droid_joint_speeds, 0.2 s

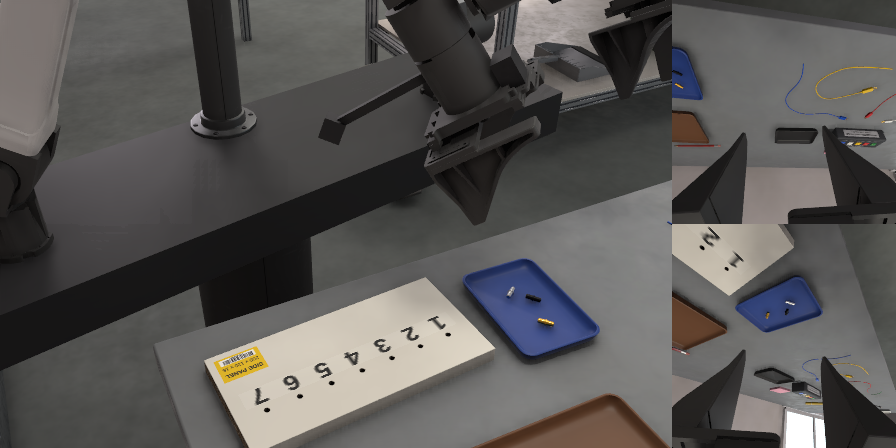R joints 54 24 89 33 98 11, 354 72 132, 44 35 -83, -64 77 -1, 75. L joints -5 -16 121 44 87 -1, 349 318 178, 53 0 -85, -5 100 -3, 75. Camera 756 -372 522, -67 46 -59, 58 82 -2

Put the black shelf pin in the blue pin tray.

done
